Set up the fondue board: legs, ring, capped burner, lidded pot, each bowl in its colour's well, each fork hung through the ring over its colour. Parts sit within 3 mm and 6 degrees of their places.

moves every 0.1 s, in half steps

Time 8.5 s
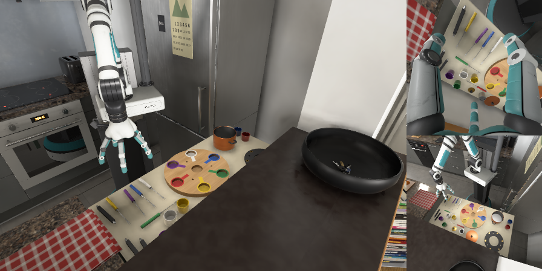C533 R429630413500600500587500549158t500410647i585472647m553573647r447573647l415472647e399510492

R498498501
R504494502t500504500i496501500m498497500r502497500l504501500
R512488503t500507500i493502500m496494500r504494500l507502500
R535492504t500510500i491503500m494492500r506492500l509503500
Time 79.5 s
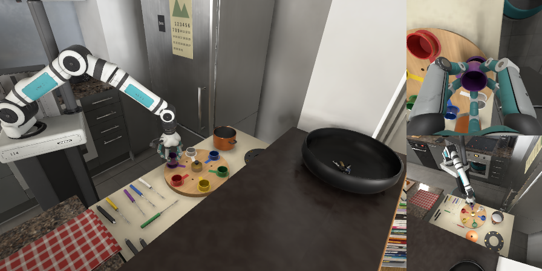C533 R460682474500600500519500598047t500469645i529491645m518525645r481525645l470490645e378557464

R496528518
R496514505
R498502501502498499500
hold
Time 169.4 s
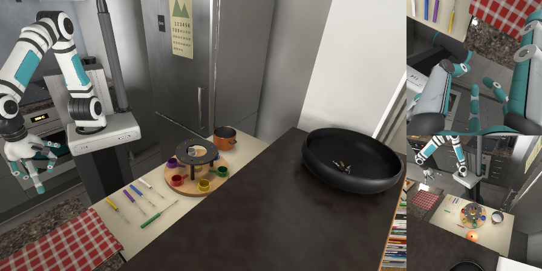C533 R363631390501600508407504464038t500473647i612463630m516521647r485523647l388464630e361530479

R563512511504432495500
R562514509505432494500r500499500
R560516510505430494500
R560516510505430494500
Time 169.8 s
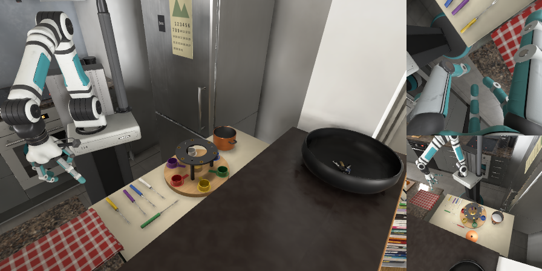C533 R377635392499599512438509422037t500473647i612463630m516521647r485522647l388464630e362530476

R560516510506432495500t500501500m499500500r500499500
R560516510506432495500
R562516509507432492500
R562516509508432491500
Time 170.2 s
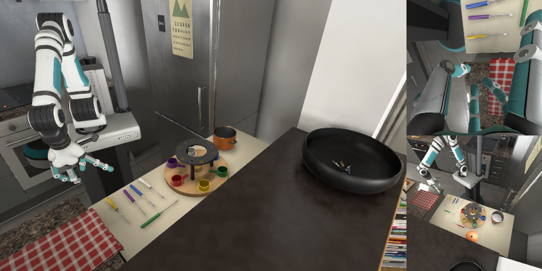C533 R391639394496599516487515402036t500474647i612463630m515521647r485521647l388464630e364530471

R560516510507430492500
R560518510507430492500
R563518511508432491500
R563518511508432491500
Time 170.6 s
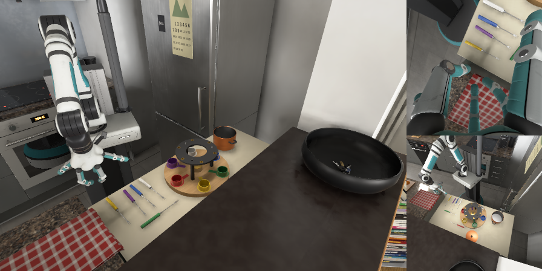C533 R405643396492598519540520411036t500474647i612463630m515521647r485521647l388464630e369532465

R561518512508432491500
R563518511507432490500
R563520511509432488500
R563520511510432490500
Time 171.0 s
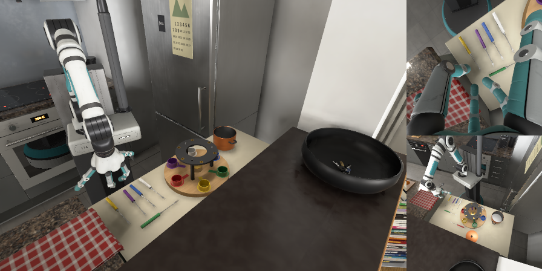C533 R419647399488597520581521445036t500474647i612463630m515521647r485521647l388464630e376534460

R563520511508432491500
R564520513508432491500
R564522513510432490500
R564522513512432489500
